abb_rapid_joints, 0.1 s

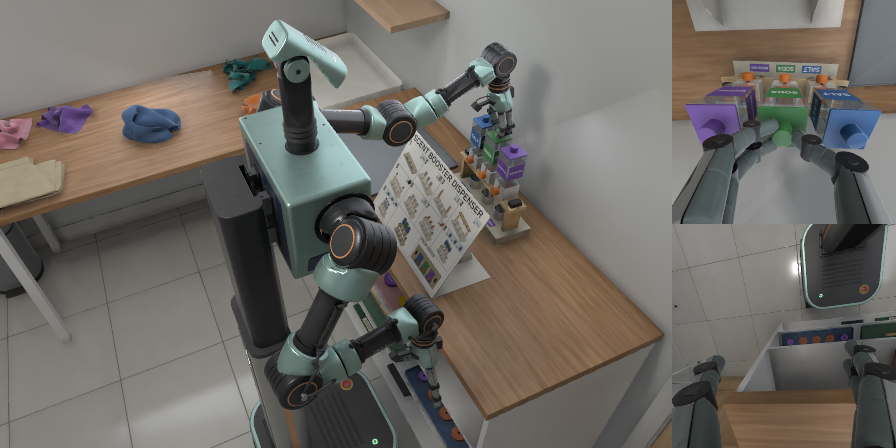R joints -40 8 135 0 -95 -80, 206 -280 40, 0 -11 -99, 9 99 -11, 126, tips 0 -75 146, 12 74 147, -12 74 147. L joints 65 -4 51 -1 -106 -93, 709 197 307, 16 -3 -99, 10 99 -1, 11, tips 0 15 145, 12 -14 146, -12 -13 146. Torso joints 830. Base. Camera -216 -892 1315, 24 66 -71, 92 -40 -6
T_ROB_R: MoveAbsJ [-40.4,7.9,135.2,-0.4,-94.7,-79.9], vmax, fine, tool0;
T_ROB_R: g_MoveTo 126.1;
T_ROB_R: Set_thumb [0.0,-74.9,145.6];
T_ROB_R: Set_index [11.5,73.7,146.7];
T_ROB_R: Set_middle [-11.5,73.7,146.7];
T_ROB_L: MoveAbsJ [64.6,-3.6,51.1,-0.6,-106.3,-93.0], vmax, fine, tool0;
T_ROB_L: g_MoveTo 11.1;
T_ROB_L: Set_thumb [0.0,14.9,144.8];
T_ROB_L: Set_index [11.5,-14.0,146.0];
T_ROB_L: Set_middle [-11.5,-12.8,146.4];
Set_torso [830.2];
Set_base [0.0,0.0,0.0];

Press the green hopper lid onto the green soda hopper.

T_ROB_R: MoveAbsJ [-40.2,7.9,135.1,-0.4,-94.9,-79.9], vmax, fine, tool0;
T_ROB_R: Set_index [11.5,73.6,146.8];
T_ROB_R: Set_middle [-11.5,73.6,146.8];
T_ROB_L: MoveAbsJ [64.6,-3.6,50.7,-0.6,-105.9,-93.0], vmax, fine, tool0;
T_ROB_L: g_MoveTo 0.0;
T_ROB_L: Set_thumb [0.0,-0.9,137.8];
T_ROB_L: Set_index [11.5,-2.7,141.9];
T_ROB_L: Set_middle [-11.5,-1.1,142.0];
Set_base [0.0,-0.1,0.0];
